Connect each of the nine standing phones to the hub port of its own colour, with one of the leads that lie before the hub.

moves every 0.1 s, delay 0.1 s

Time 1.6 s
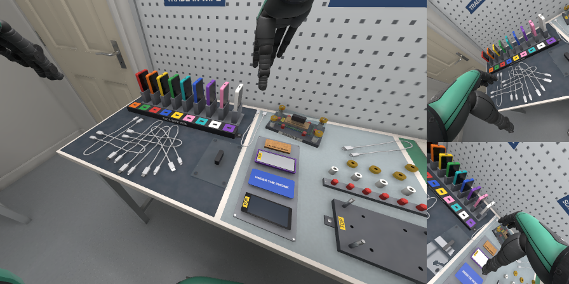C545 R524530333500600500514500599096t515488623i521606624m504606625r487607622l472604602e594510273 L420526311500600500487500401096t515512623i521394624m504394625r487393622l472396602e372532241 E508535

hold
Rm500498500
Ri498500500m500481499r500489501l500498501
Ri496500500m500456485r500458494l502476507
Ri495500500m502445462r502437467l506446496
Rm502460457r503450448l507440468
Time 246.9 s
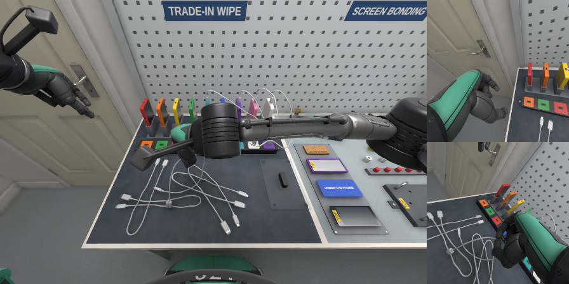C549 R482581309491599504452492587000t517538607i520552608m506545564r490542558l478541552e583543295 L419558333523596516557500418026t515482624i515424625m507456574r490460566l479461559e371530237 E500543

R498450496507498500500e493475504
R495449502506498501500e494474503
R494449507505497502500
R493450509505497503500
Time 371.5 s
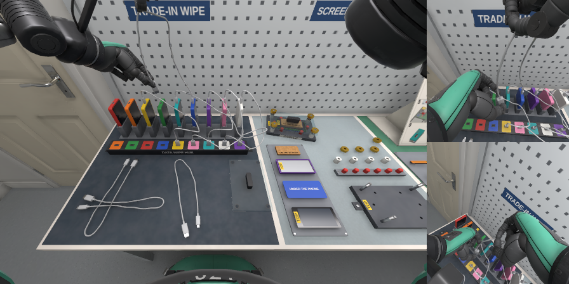C549 R463516356481598493467500594000t518540607i519553608m507544564r490543557l478542552e547502294 L457550353554582520534500406013t515473624i515434625m506457574r490460566l479461559e379517258 E500543

Lt500497500i500504500m500500501r501500500l500500501
Lt500497501m500500501
L500499500t500498501i500501501r500500501l500500501
Lt500497500i500504500
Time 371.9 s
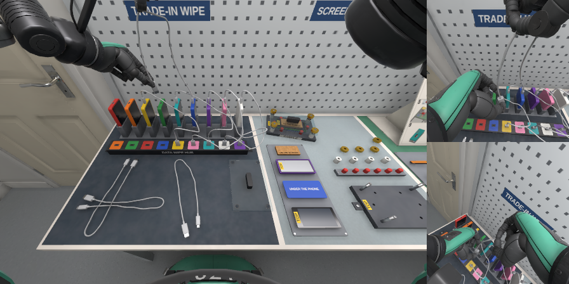C549 R463516356481598493467500594000t518540607i519553608m507544564r490543557l478542552e547502294 L456550353554582520534500406007t515470624i516438625m506457574r490460566l479461560e379518258 E500543

Lt499495500i500504500
Lt499495500i500504500
Lt500496500i501504500
Lt500495500i500505500
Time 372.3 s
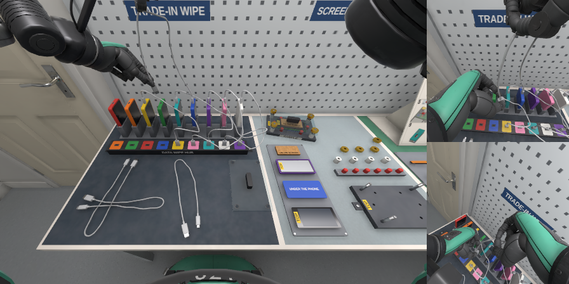C549 R463516356481598493467500594000t518540607i519553608m507544564r490543557l478542552e547502294 L456550353553582520534500406001t515465624i516443625m506457574r490460566l478461560e379517258 E500543

Lt500495500i500505500
Lt500495500i500505500
Lt500494500i501506499
Lt500493499i501506498
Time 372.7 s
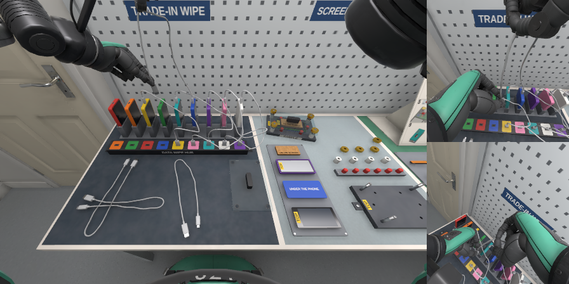C549 R463516356481598493467500594000t518540607i519553608m507544564r490543557l478542552e547502294 L456550353554582520534500406000t515462625i516446626m506457574r490460566l478461560e379517258 E500543

Lt500493499i500503499
Lt500493498i501508498l501500499
Lt501490496i502513496m500500497r500500497l501500497
Lt501493497i502510497
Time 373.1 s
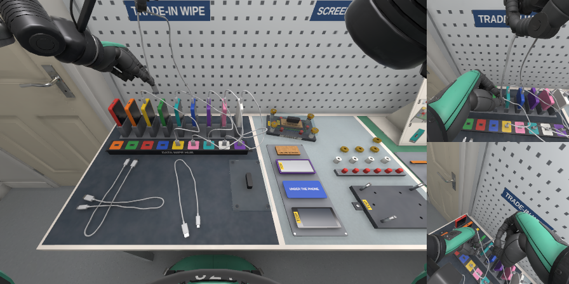C549 R463516356481598493467500594000t518540607i519553608m507544564r490543557l478542552e547502294 L456550353554582520534500406000t515459626i516446626m506457574r490460566l479461560e379517258 E500543

Lm500500497r500500497l501500497
Lm500500497r500500497
Lm500500497l500499498
Lm500500497r500499498
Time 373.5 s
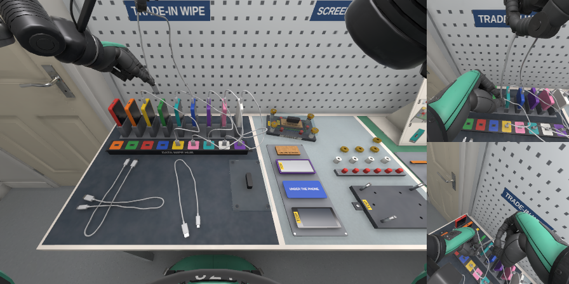C549 R463516356481598493467500594000t518540607i519553608m507544564r490543557l478542552e547502294 L456550353554582520534500406000t516461625i517449626m506457569r490460561l479461556e379517258 E500543

R501501499 L500501499l500499499
R506509496 L499505498500501500500r500499499l500499499
R511519492 L497510497m500499499
R514531489e532512506 L495516495499502501500
R513539486e533514505 L494522493498503502500
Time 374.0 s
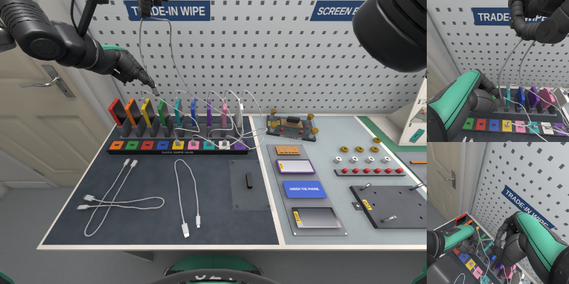C549 R465519355481598494467500594000t518540607i519553608m507544564r490543557l478542552e552504295 L456552352554582519534500406000t516461625i517449626m506456567r490459560l479459554e378519257 E500543

R511546484e532517504 L493526491498504502500
R509551482e528521504 L491529490499504502500
R508555483e525521503 L490530491499504502500
R506556484 L490531491498504502500
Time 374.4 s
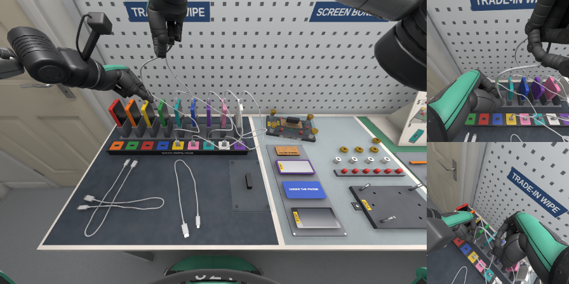C549 R470538349481598494467500594000t518540607i519553608m507544564r490543557l478542552e565511297 L453563349552584515529499404000t516461625i517449626m506456567r490459560l478459554e376522254 E500543

R506553486 L491530494498505502500
R506552489 L491533496498505502500
R506550494e511520501 L491532500499505502500
R504550497e507519501 L491532503498505503500
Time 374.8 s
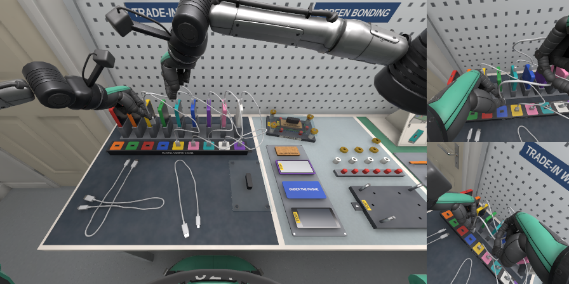C549 R473560343481598494467500594000t518540607i519553608m507544564r490543557l478542552e572520298 L449576346551586510523497403000t516461625i517449626m506456567r490459560l478459554e375527252 E500543

R501549500e502520502 L491531506498506503500
R500547501e500521502 L493530507498506503500t500491497r500499499
R504544503e502521501 L497529506499504502500
R508537503e505518499 L503525506499502501500
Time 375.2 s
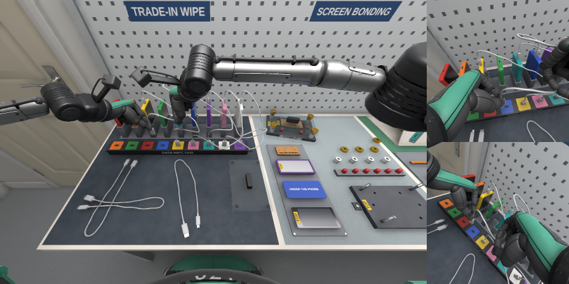C549 R474580342482598493467500594000t518540607i519553608m507544564r490543557l478542552e573528299 L445589348548588503515495401000t516461625i517449626m506456567r490459560l478459554e376528254 E500543

R511530503e507514498 L508520505t500492498
R512523502e509510497 L509515504
R510517502e507507498 L508511503
R507510502 L505507502
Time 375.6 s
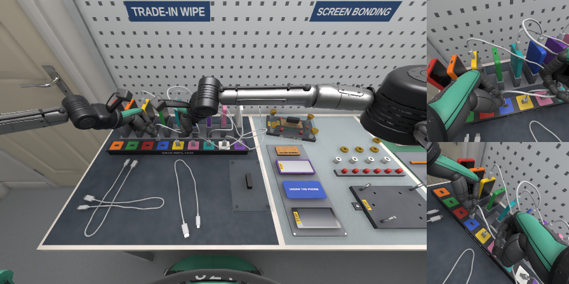C549 R477594344482598493467500594000t518540607i519553608m507544564r490543557l478542552e576534298 L447598350547588501513494401000t516460625i517449626m506456567r490458559l478459554e378529260 E500543

R503505501 L502504501
R501501500
hold
hold
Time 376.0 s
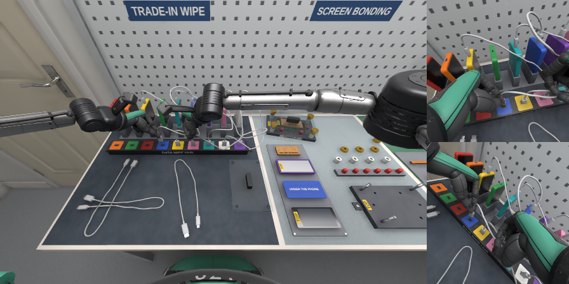C549 R479596344482598494467500594000t518540607i519553608m507544564r490543557l478542552e577535298 L449600350547588501513495401000t516460625i517449626m506456567r490458559l478459554e379529261 E500543

hold
L501502499500503500500
L502504499500505500500
L502506499
L501506500
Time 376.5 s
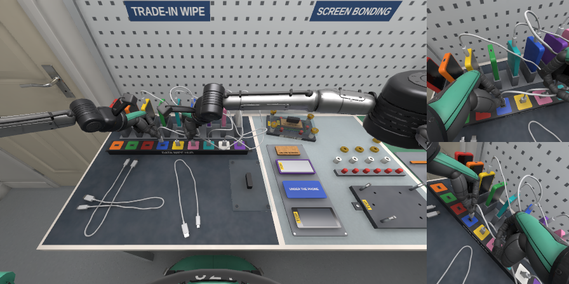C549 R479596344482598494467500594000t518540607i519553608m507544564r490543557l478542552e577535298 L449601350547588500510495401000t516460625i517449626m506456567r490458559l479459554e379529262 E500543

L500504500
hold
L499501499
L499502499
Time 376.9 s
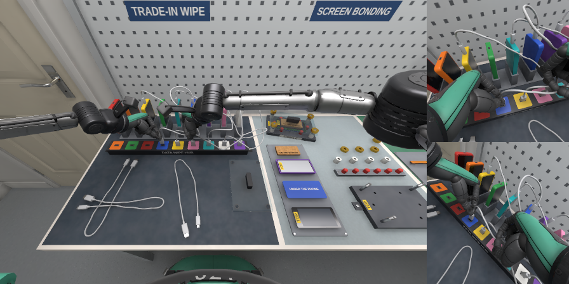C549 R479596344482598494467500594000t518540607i519553608m507544564r490543557l478542552e577535298 L449603350547588499509495401000t516460625i517449626m506456567r490458559l479459554e379529262 E500543

L500503500
L500503500
hold
hold
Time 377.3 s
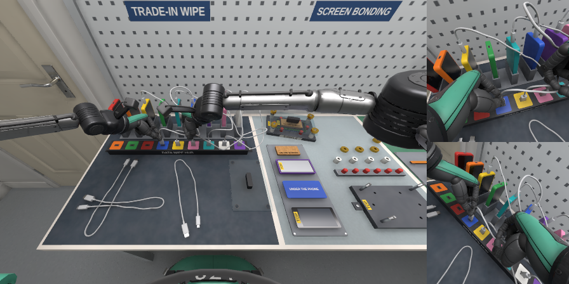C549 R479596344482598494467500594000t518540607i519553608m507544564r490543557l478542552e577535298 L449603350547588499509495401000t516460625i517449626m506456567r490458559l479459554e379530263 E500543

Lt500491497i501508497
Lt500490497i501509497m500500499r499500499l500500499
L500501500t501486495i502512495m500500498r499499498l500500498
L500503500t501482494i503515494m500500497l500499498
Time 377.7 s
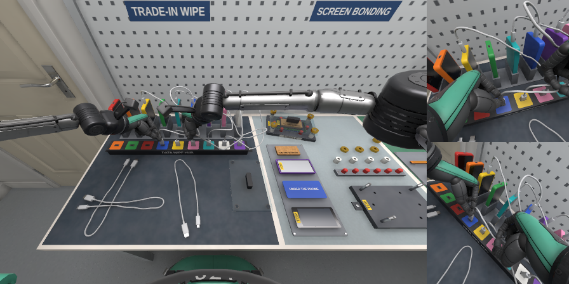C549 R479596344482598494467500594000t518540607i519553608m507544564r490543557l478542552e577535298 L449604350547588499509495401000t516461625i517449625m506456567r490458559l478459554e379530262 E500543

L499506499t501481493i503518492r500499498
L499507499t499481493l500499499
L499508500m500499499e501499502
L499512499i501519492r500500499e502499504
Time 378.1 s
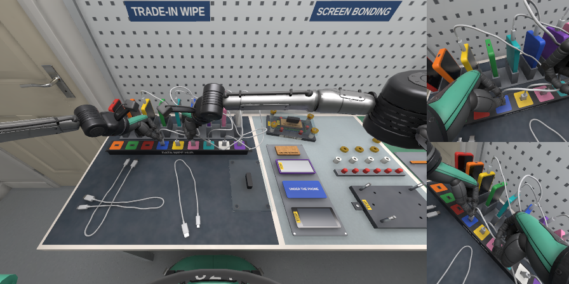C549 R479596344482598494467500594000t518540607i519553608m507544564r490543557l478542552e577535298 L449604350547588500509495400000t517459625i519449626m506456564r490457557l478458552e379530263 E500543

L499515499499500501500
L499517499
L498517499
L498516498
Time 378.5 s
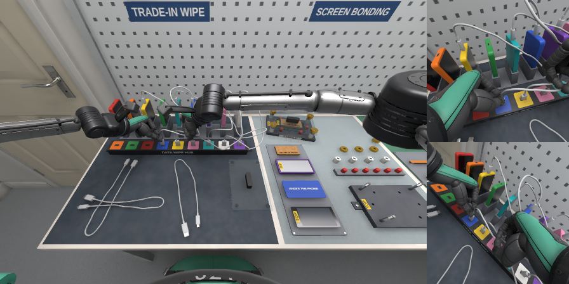C549 R479596344482598494467500594000t518540607i519553608m507544564r490543557l478542552e577536298 L449606351547588500508496400000t517459625i518449626m506455563r490457556l478458551e379530264 E500543

L498513499
hold
hold
hold
